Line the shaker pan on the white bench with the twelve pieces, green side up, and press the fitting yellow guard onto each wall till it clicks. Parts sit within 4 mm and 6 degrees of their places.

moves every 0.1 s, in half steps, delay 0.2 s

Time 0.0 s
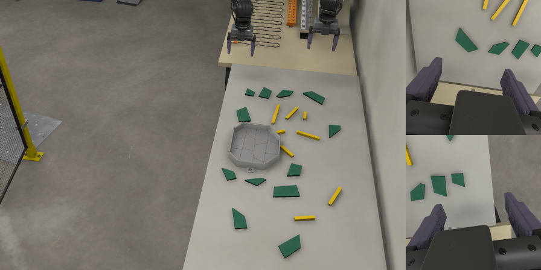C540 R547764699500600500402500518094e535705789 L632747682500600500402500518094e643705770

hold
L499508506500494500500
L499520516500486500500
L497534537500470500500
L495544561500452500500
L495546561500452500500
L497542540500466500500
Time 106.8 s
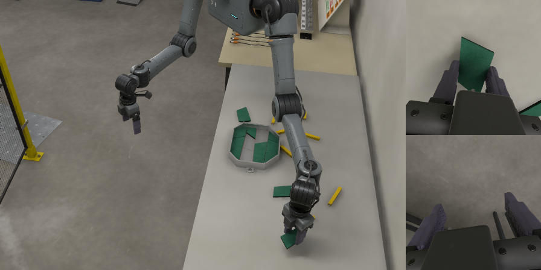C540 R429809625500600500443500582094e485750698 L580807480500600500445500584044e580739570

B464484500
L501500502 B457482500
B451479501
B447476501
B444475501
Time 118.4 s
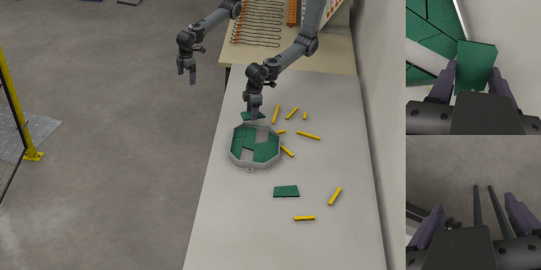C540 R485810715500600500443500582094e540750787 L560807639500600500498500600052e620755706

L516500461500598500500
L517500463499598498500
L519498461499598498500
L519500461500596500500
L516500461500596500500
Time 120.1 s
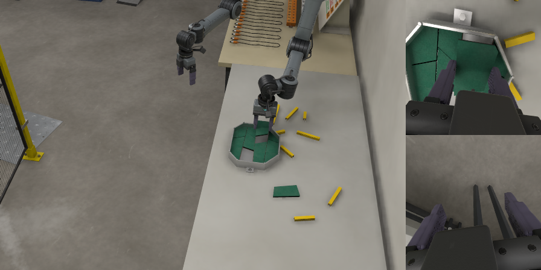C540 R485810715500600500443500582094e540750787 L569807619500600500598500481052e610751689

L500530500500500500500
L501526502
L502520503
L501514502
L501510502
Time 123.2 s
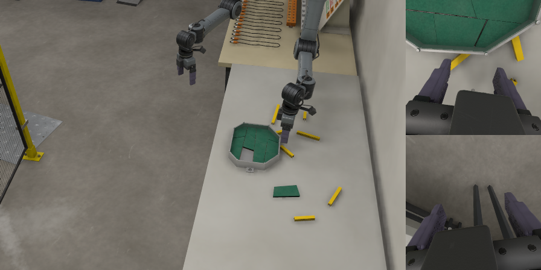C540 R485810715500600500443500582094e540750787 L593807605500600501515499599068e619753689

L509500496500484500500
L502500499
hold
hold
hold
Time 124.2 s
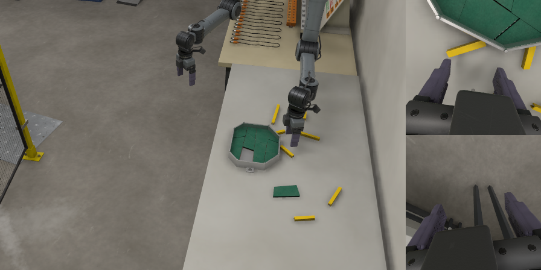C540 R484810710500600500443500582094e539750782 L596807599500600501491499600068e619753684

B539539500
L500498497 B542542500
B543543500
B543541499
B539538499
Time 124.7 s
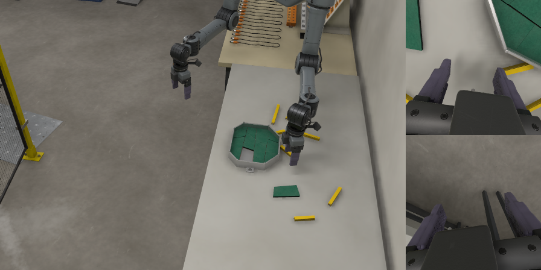C540 R479810683500600500443500582094e534750758 L591807571500600500491500600068e615753660

B534533500
B527527500
B519519500
B510510500
hold
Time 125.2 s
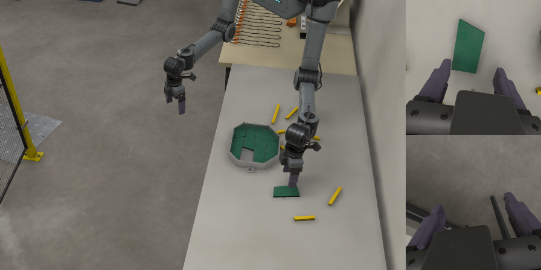C540 R474809655500600500443500582094e528750728 L585806543500600500491500600068e609752629

hold
hold
hold
hold
hold
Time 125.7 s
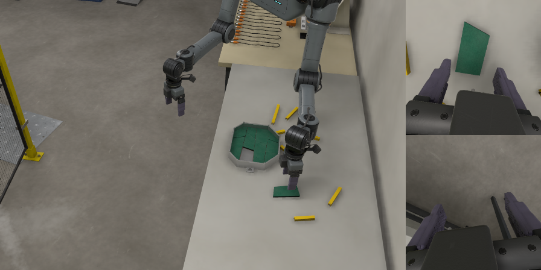C540 R473810655500600500443500582094e528750727 L585807543500600500491500600068e608753629

hold
L499520498
L498542497500502500500
L496554498
L496552498500502500500
L497536500
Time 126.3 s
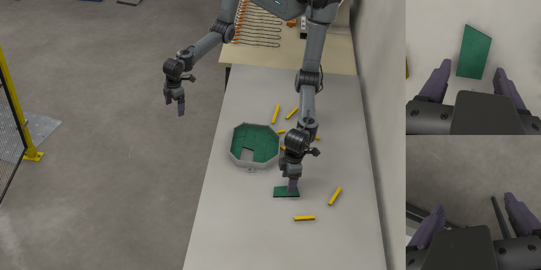C540 R473810655500600500443500582094e528750727 L585813542500600501492499600068e611752627

L499516498498502501460
L499508498498502501460
L500506500500500500460
hold
hold
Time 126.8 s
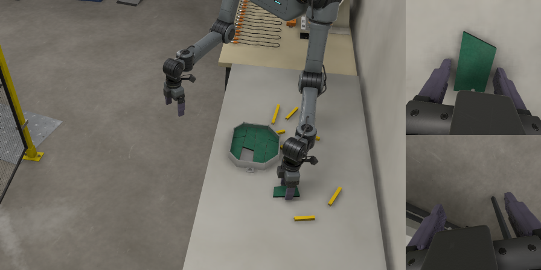C540 R473810655500600500443500582094e528750727 L585820542500600500493500600068e612752625

L500500500500500500460
L500500500500500500490
L500500500500500500490
L500500500500500500490
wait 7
L498500501
hold
hold
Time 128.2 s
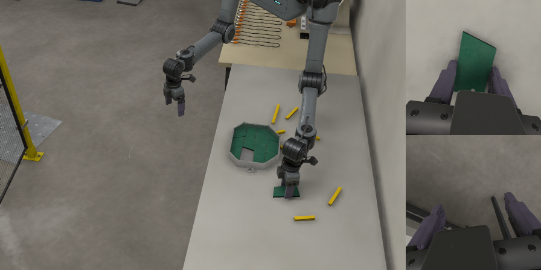C540 R473810655500600500443500582094e528750727 L584820542500600500493500600051e612752625

hold
L496474508500508500500
L489448518500520500500
L471440538500542500500
L455444557502566499500
L444466573502584499500
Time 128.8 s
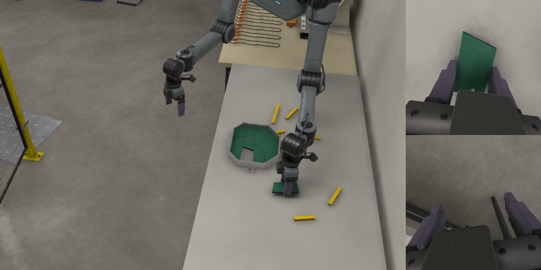C540 R473810655500600500443500582094e528750727 L582813545500600500505500600051e609753631

L439490579502592499500
L438502585502594499500
L440502584501594502500
L439500582501594502500
L437500580502594499500
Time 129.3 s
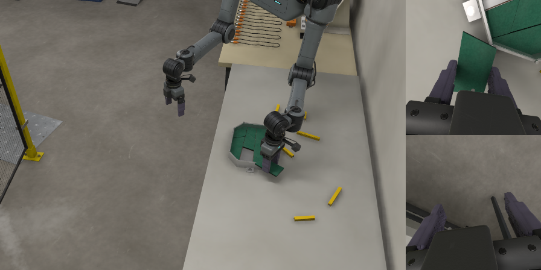C540 R473810655500600500443500582094e528750727 L567807566501600500577500564051e604754643

L441502575502586499500
L450502567501574502500
L466500545501552502500
L484500522500526500500
L493500508500510500500
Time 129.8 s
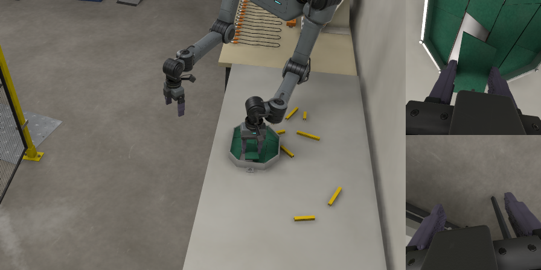C540 R473809655500600500443500582094e528750727 L551807586500600500599500488051e600754651

hold
hold
hold
L502512499
L502526499502498499500
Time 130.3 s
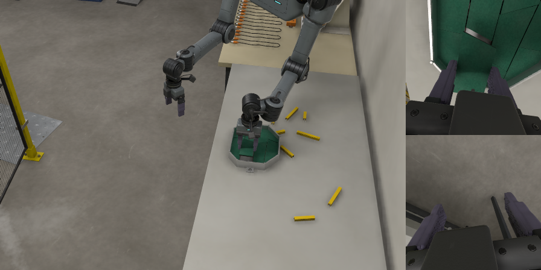C540 R473810655500600500443500582094e528750727 L550807588500600500598500481051e600754651

L502532499
L500532497
L500526497
L499518496
L499512498
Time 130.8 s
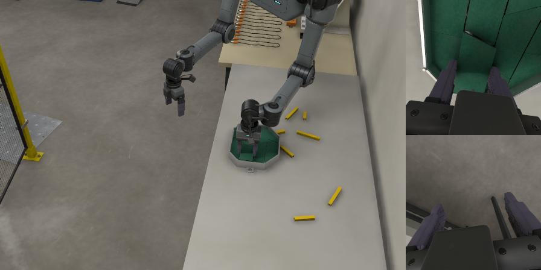C540 R474810655500600500443500582094e528750727 L550815587501600500598499482051e607755644

L500510500
L500506500
hold
L500500500
hold
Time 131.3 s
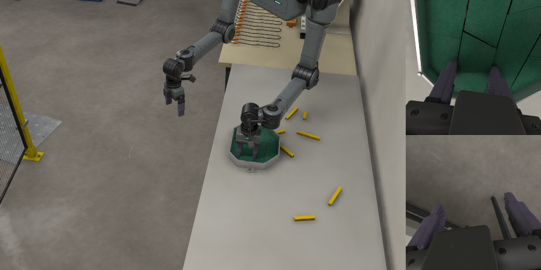C540 R473810655500600500443500582094e528750727 L550817587501600500598500482051e610755641

L500500500500500500514
L500500500500500500505
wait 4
L500496500
L502480499500498500500
L508462494500492500500
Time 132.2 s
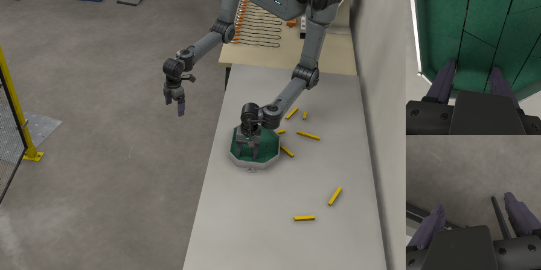C540 R473810655500600500443500582094e528750727 L550817587501600500598499482056e609755642

L526454481500472500500
L551458468500450500473
L574476456500430500500
L587492446500414500500
L592500443499410498500
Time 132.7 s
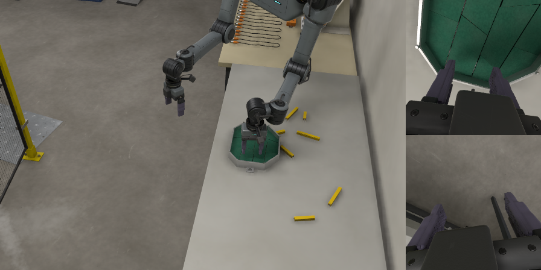C540 R473809655500600500443500582094e528750727 L556808583500600501600500503056e601754651

L592500443499410498500
L591498441499410498500
L592498440499410498500
L591500441500410500500
L591500441500410500500
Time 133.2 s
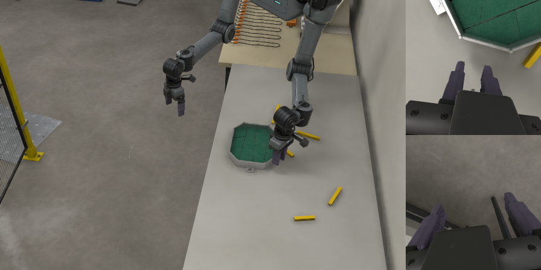C540 R473810655500600500443500582094e528750727 L581807568500600501563499578029e605754649

L592500443499410498500
L591498441499408498500
L591500441499410498500
L589500442499412498500
L585498447499416498500
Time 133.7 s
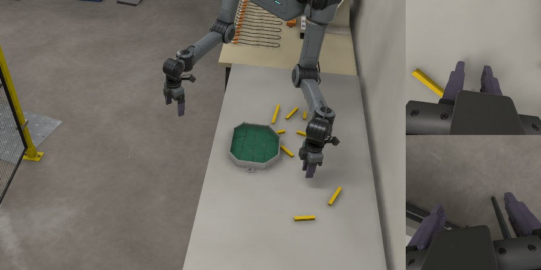C540 R474810655500600500443500582094e528750727 L609807550499600501470499595029e611754637

L574498456499428498500
L549500469499452498500
L525500484500476500500
L508500494500490500500
hold
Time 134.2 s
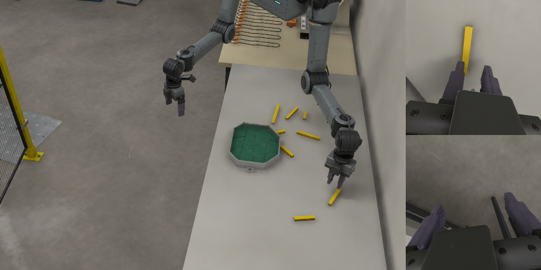C540 R474810655500600500443500582094e528750727 L629807538500600500419499558029e617752627

hold
L500522497
L501544494499504498500
L502554493
L502552493498504501500
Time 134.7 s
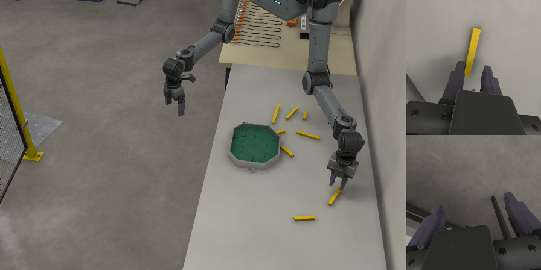C540 R473810655500600500443500582094e528750727 L629810537500600500417500556029e619752626

L501536494
L500518497500500500471
L500508500
L500504500
hold
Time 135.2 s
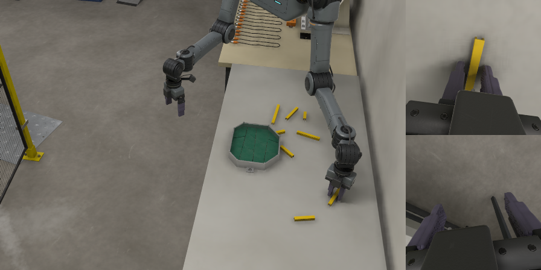C540 R473809655500600500443500582094e528750727 L630820536500600500419500558029e620752625

hold
hold
hold
hold
L491474504500504500500
L477448512500510500500
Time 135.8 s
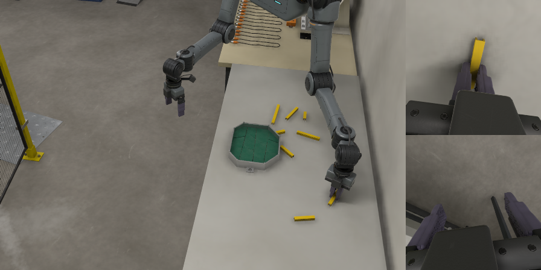C540 R473810655500600500443500582094e528750727 L629821536500600500419500558012e620752625

L447438526500522500500
L416444541500536500500
L397468553502544499500
L388492557503546500500
L385500557501548502500
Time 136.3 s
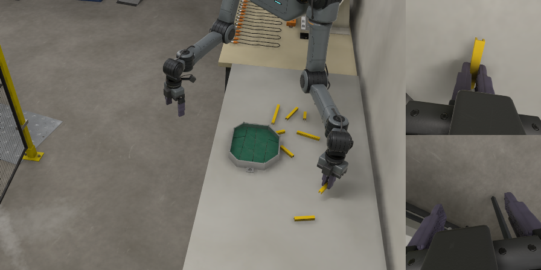C540 R473810655500600500443500582094e528750727 L615807543500600499433501574012e614754635

L384500558501550502500
L386500558501550502500
L384500558500548500500
L385502557500548500500
L388502557501548502500
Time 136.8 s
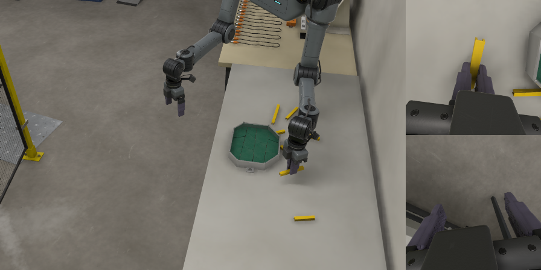C540 R473810655500600500443500582094e528750727 L587807557500600500469500595012e611755643

L395500552501544502500
L407500546501538502500
L438500530501526502500
L469500515501514502500
L489500505
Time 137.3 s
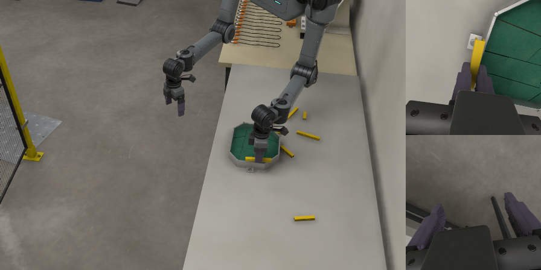C540 R473809655500600500443500582094e528750727 L557807572500600500512500599012e608755645

hold
hold
hold
L502514499
L500528500499500498500
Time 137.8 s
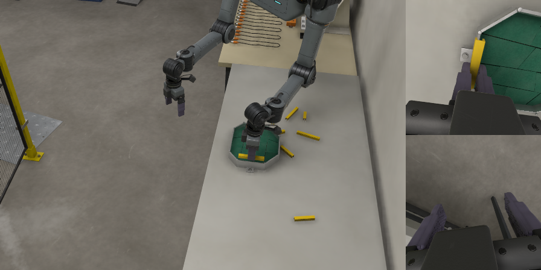C540 R473810655500600500443500582094e528750727 L553807574499600500518500598012e607755645

L500530500
L502524499
L502520499
L500516500
L500508500
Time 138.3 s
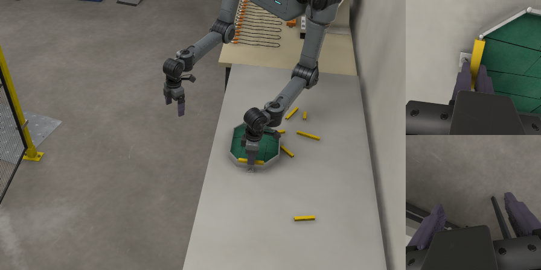C540 R473810655500600500443500582094e528750727 L553814574500600500518500598012e610755642

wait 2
L500506500500500500517
L500504500
L500502500
hold
L500500500
L500494500
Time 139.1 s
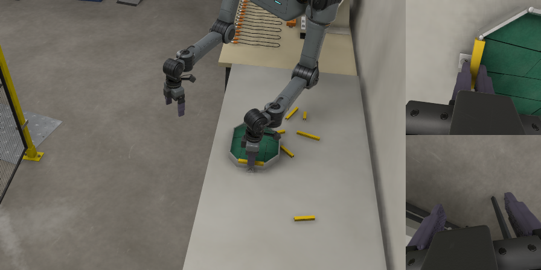C540 R473810655500600500443500582094e528750727 L553814574500600500518500598012e610755642

L500484500
L502474496
L513470478500498500500
L528470457500496500500
L547482429500492500500
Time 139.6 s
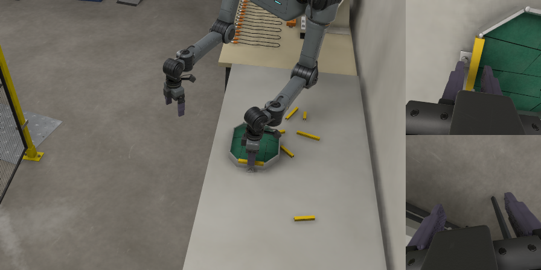C540 R473809655500600500443500582094e528750727 L554810573500600500518500598029e608755643

L562494408500490500500
L569498395499488498500
L571500394499488498500
L573500393500488500500
L573498393500488500500
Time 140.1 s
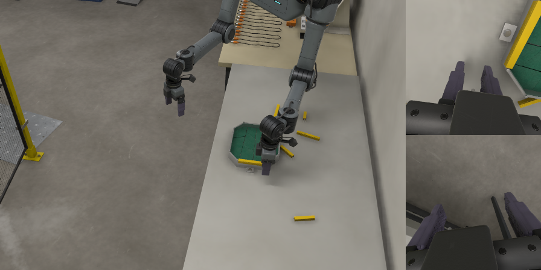C540 R473809655500600500443500582094e528750727 L567807553500600500510500599029e605753633

L573498393499486498500
L572498395497486500500
L567498402497488500500
L558500413500490500500
L538500443500494500500
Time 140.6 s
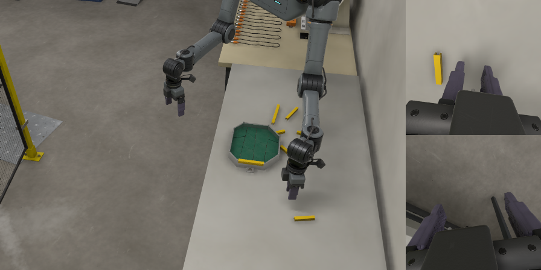C540 R473809655500600500443500582094e528750727 L589807521500600500497500600029e611743604

L520498470
L507502492
hold
hold
hold
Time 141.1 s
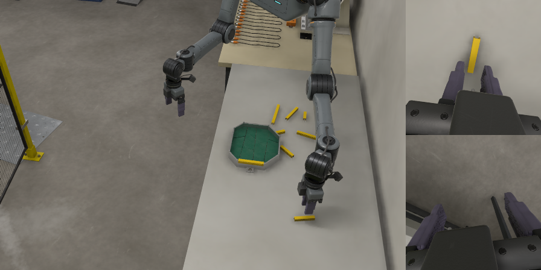C540 R473810655500600500443500582094e528750727 L596807510500600501493499600029e613737596

hold
L500522500
L499544498
L499554498
L502552499
L500536500
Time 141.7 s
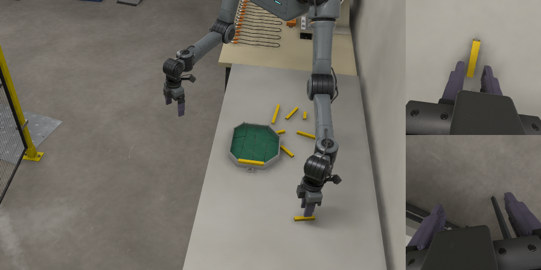C540 R473810655500600500443500582094e528750727 L596813509500600500493499600029e613735593

L500516500497500500471
L499508498
L500506500
L500502500
hold
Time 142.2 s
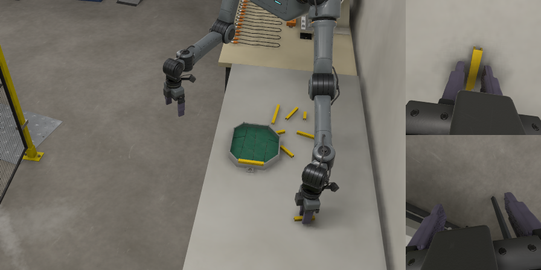C540 R473810655500600500443500582094e528750727 L596821509500600499493501600027e613734592

hold
hold
hold
L510474503502496499500
L525448507502492499500
L560438511500486500500
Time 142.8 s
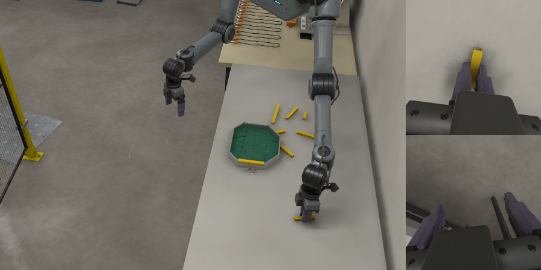C540 R473809655500600500443500582094e528750727 L597818510500600500491500600012e614735593

L593444519501478502500
L617466524501470502500
L623490526502468499500
L618498525502470499500
L603500522500472500500
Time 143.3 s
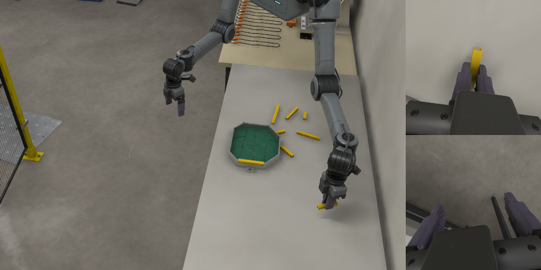C540 R473810655500600500443500582094e528750727 L619807514499600500472500596012e619741602

L568500515499482498500
L536500508500492497500
L512500503502496499500
hold
hold
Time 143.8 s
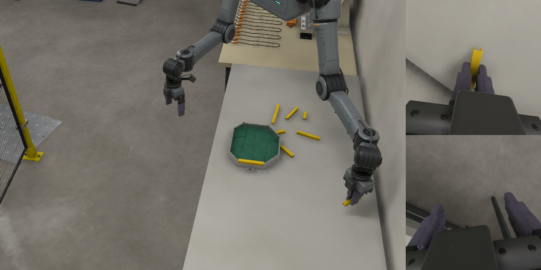C540 R473810655500600500443500582094e528750727 L639807519500600500455500589012e626743606

L500500500
B502495499
B505487498
B508478496
B512470494
B516462492
